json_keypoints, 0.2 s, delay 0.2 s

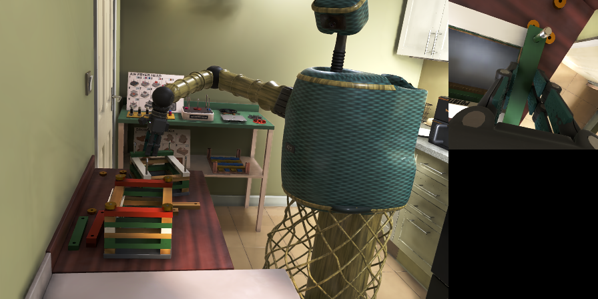R 615 -406 121, 18 -6 -98, 1 -100 6, 27. Base. Camera 990 1166 626, -40 -87 -29, -92 39 9
{"arm": {"points": [593.4, -399.1, 238.6, 614.2, -382.3, 119.3, 614.9, -429.7, 122.1]}, "base": [0.0, 0.0, 0.000]}

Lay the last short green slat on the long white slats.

{"arm": {"points": [593.2, -399.2, 238.8, 614.0, -376.8, 119.1, 614.8, -435.3, 122.6]}}
